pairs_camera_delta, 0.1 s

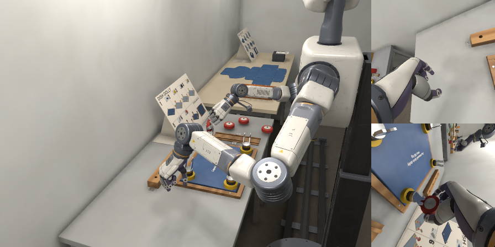R 126 6 1602, -60 59 54, -33 43 -84, 37, tips 16 11 125, 16 81 125, 6 45 63, -10 43 56, -22 42 50. L -34 222 1142, 28 85 45, 95 -30 -3, 30, tips 15 -16 124, 15 -78 125, 6 -44 74, -10 -40 66, -21 -39 59. Base. Camera 847, -4 -90 -44

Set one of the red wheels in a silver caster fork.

R: position x=+2 y=-1 z=+0 rotation rx=-0.5 ry=-0.4 rz=-0.3 grip=-15 thumb thumb_x=+0 thumb_y=+20 thumb_z=-3 index index_x=+1 index_y=-18 index_z=-2 middle middle_x=+0 middle_y=+0 middle_z=+0 ring ring_x=+0 ring_y=+0 ring_z=+0 little little_x=+0 little_y=+0 little_z=+0 | L: position x=+0 y=+0 z=+0 grip=-1 thumb thumb_x=+0 thumb_y=+0 thumb_z=+0 index index_x=+0 index_y=+0 index_z=+0 middle middle_x=+0 middle_y=+0 middle_z=+0 ring ring_x=+0 ring_y=+0 ring_z=+0 little little_x=+0 little_y=+0 little_z=+0 | base forward=+0 left=+0 turn_left=+0.0
